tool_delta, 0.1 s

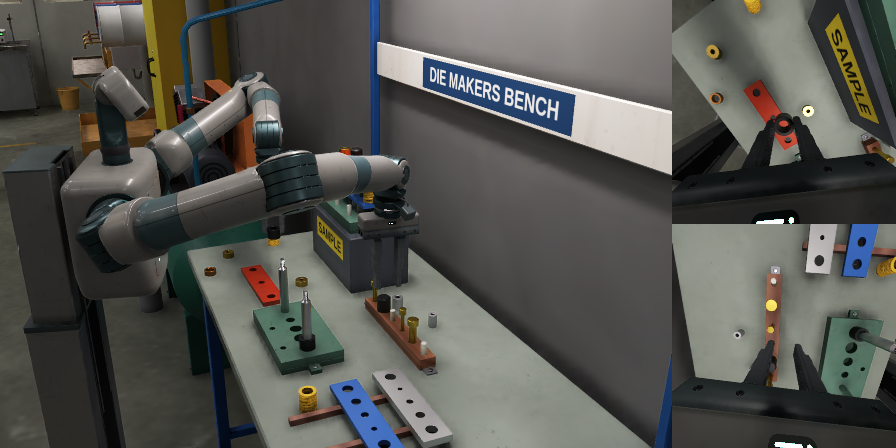R 101 681 1383, -2 100 0, -96 -2 -27, 36. L -186 668 1703, 0 100 1, 100 0 -2, 35. Base. Camera 832, -1 36 93, 100 2 0

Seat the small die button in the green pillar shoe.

R489433526502500500500 L431513477500499500490 B500500500
